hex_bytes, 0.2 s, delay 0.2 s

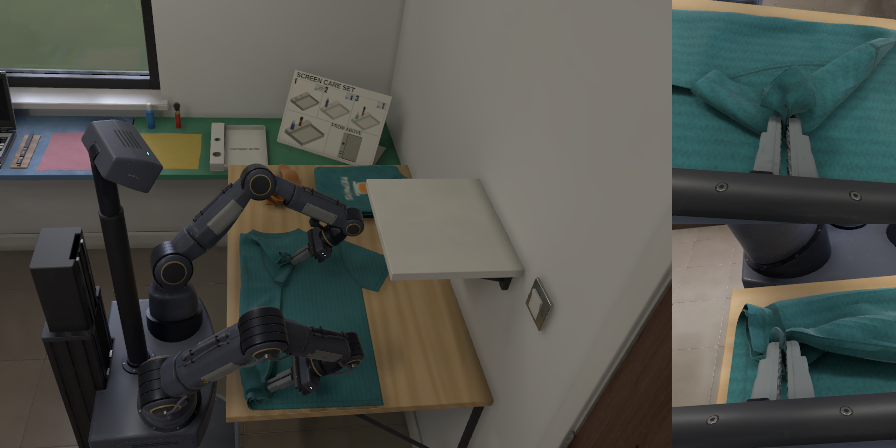R -42 1342 935, -81 58 -10, -13 0 99, 5. L -10 1338 1398, -74 67 -10, -13 0 99, 5. Base. Camera 2172, 6 64 76, 100 -9 0

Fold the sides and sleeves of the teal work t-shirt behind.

7FC800808800800800D1F7F17FD807800800800D11800800800
